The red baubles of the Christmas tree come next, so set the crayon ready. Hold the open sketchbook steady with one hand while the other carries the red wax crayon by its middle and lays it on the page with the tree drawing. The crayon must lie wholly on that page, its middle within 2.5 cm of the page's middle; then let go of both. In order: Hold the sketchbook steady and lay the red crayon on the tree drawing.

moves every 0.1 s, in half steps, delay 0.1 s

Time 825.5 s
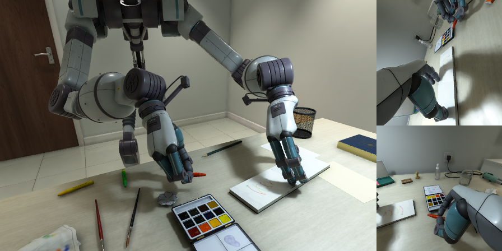C522 R497575354545589495489500401000t524543633i528567636m509555580e383552449 L563575365540589477544503590084t519493653i529389655m506388654e568540510

R514494497500498500500
R528486496500494500500
R545480495501486502500
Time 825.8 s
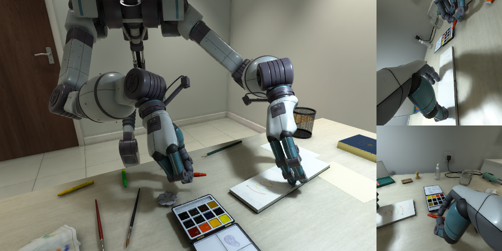C522 R498575353545589495489500401000t524543633i528567636m509555580e384552449 L563575365540589477544503590085t519494653i529389655m506388654e568540510

R552480495501478502500
R557480493500470500500t501504498
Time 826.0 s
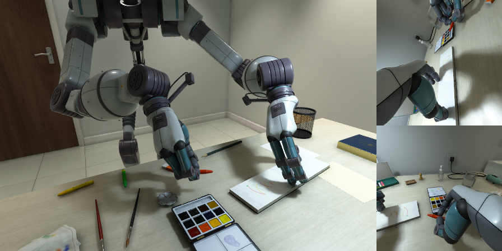C522 R502573353545589497494500400000t524543633i528567636m509555580e387550447 L563575365540589477544503590085t519494653i529389655m506388654e568540510

R559484492500466500500t502505498i501495497
R561488491500464500500m500501499
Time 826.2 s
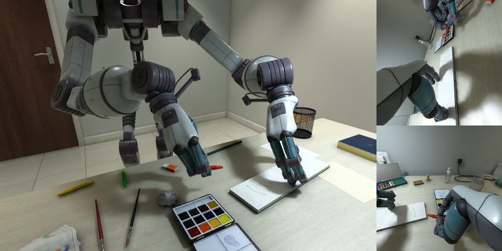C522 R507571353545589500501500400000t524543633i528567636m509555580e390546444 L563575365540589477544503590085t519494653i529389655m506388654e568540510

R564490493501464497500t501507497i501494496e533458468
R564494493501466497500i501493496e537456469
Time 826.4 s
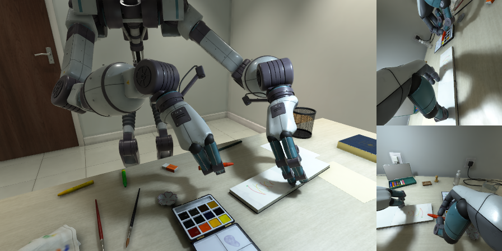C522 R514569352544590507517500401000t525543633i528566636m509555579e394542441 L563575365540589477544503590085t519494653i529389655m506388654e568540510

R565500490499466498500t501508497i501492496
R570508492500464500500
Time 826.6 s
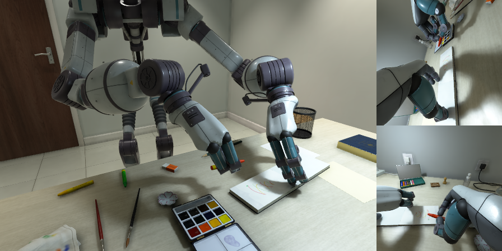C522 R521568352543589513529500404000t525543633i528566636m509556579e398538437 L563575365540589477544503590085t519494653i529389655m506388654e568540510

R571518494500466500500e562446478
R564536494499478498500t501508496e554446479
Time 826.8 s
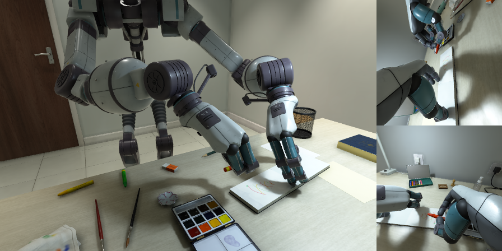C522 R528569352541589519541500409000t525543633i528566636m509556579e404533435 L563575365540589477544503590085t519494653i529389655m506388654e568540510

R551552493499490498500e541454484
R530550495e526470490
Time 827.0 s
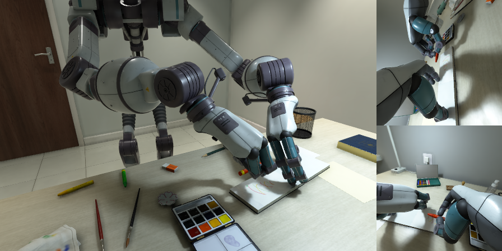C522 R535572351539589522549500413000t525543633i527566636m509556579e410526433 L563575365540589477544503590085t519494653i529389655m506388654e568540510

R512542498e510484492
R504532499e502490495
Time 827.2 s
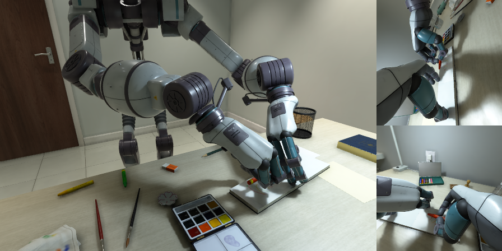C522 R538576351539589523551500414000t525543633i527566636m509556579e414523432 L563575365540589477544503590085t519494653i529389655m506388654e568540510

R502526499t501505498i501495497e501496497
R501514497t501503499i501497498e501498497
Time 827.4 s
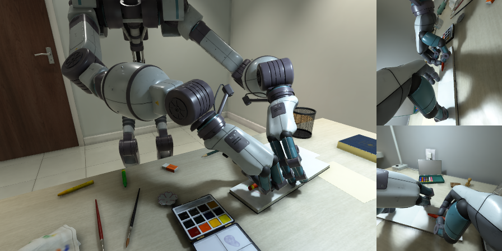C522 R539580351539589523551500414000t525543633i527566636m509556579e414522431 L563575365540589477544503590085t519494653i529389655m506388654e568540510

hold
R499504498t500505498i501495497
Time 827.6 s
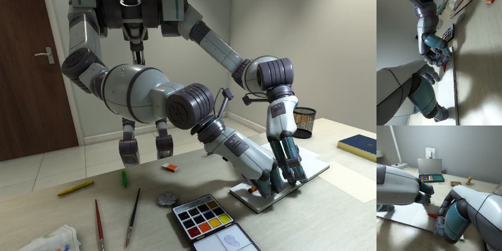C522 R539582351539589523550500414000t525543633i528566636m509556579e414521431 L563575365540589477544503590085t519494653i529389655m506388654e568540510

Rt500504499i501495498m500500501
hold
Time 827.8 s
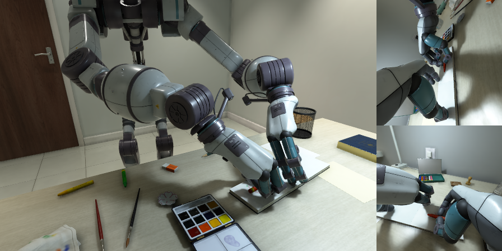C522 R539582351539589523550500414000t525543633i528566636m509556579e414521431 L563575365540589477544503590085t519494653i529389655m506388654e568540510

Rt500499499i500502499m500499504 Lt503502500i501498500m500499500
R501502497t500491501i498515500m500498509e498492494 Lt503503500i501497500m500498500
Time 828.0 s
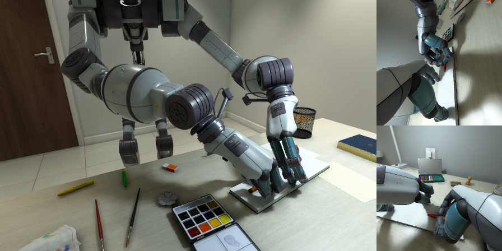C522 R539582351539589523550500414000t525543633i528566636m509556579e414521431 L563575365540589477544503590085t519494653i529389655m506388654e568540510

Rt500487499i497522500m500500509e498490494 Lt503504500i501496500m500497500
Rt500484502i497521500m500500508 Lt503505500
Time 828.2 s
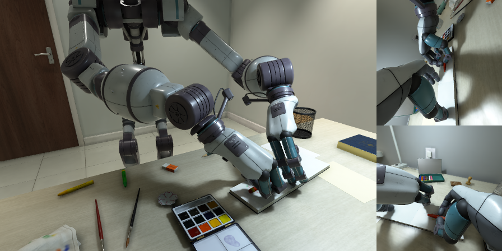C522 R539582351539589523550500414000t525541633i528570635m509555583e414521431 L563575365540589477544503590086t519494653i529389655m506387654e568540510

Rm500500506 Lt503505500i501496500
Rt499494500 Lt504505500
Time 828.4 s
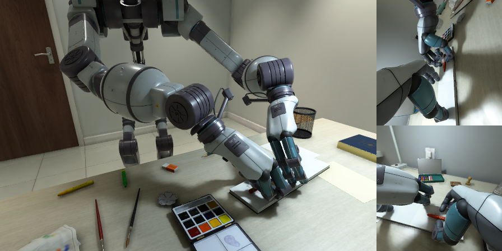C522 R539582351539589523550500414019t525531633i525586636m509555589e414520430 L563575365540589477544503590089t519496653i529387655m506386654e568540510

Li501497500
R500504500t499498499 Lt504504500i501497500
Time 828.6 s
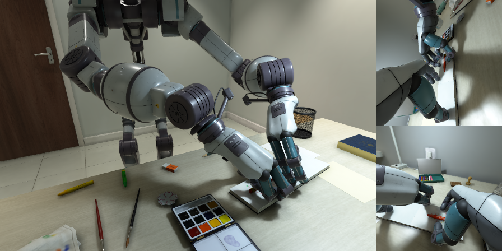C522 R539582351539589523550500414025t525527634i525590635m509554592e414520430 L563575365540589477544503590091t519497653i529387655m506385654e568540510

Lt505504500
Rt500499500
